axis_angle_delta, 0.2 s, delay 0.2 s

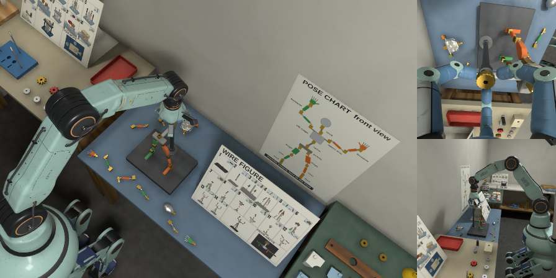R 514 -106 907, 0 -1 -100, -91 41 0, 33, tips 0 -25 133, 21 12 133, -21 12 132. Base. Camera -13 -545 2192, 40 21 -89, 62 -78 9

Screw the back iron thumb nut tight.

position: 0.0 0.0 0.0; rotation: 0.03 0.01 1.00 0.9; gripper: 2.4; thumb: 0.0 0.6 0.0; index: -0.4 -0.3 0.0; middle: 0.4 -0.2 0.1
base: 0.0 0.0 0.0
